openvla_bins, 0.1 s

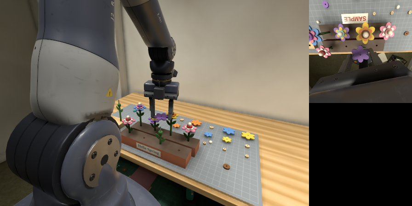R 25 44 546, 1 92 39, 96 10 -25, 52. Base. Camera 421, -1 -92 -39

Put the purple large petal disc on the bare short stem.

127 135 128 128 128 128 106 128 128 128
